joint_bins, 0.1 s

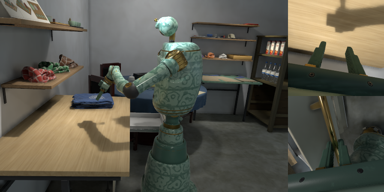R joints -41 31 -35 45 27 65 -107, -54 -409 634, 71 1 -70, -70 -1 -71, 12. L joints 59 21 -66 102 69 -115 -76, 527 71 989, 50 0 -86, -1 100 -1, 44. Torso joints 391. Base. Camera 289 1505 1397, -5 -96 -26, -100 4 5

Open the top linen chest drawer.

128 127 128 126 127 130 128 0 128 128 128 128 128 128 128 102 128 128 128 128
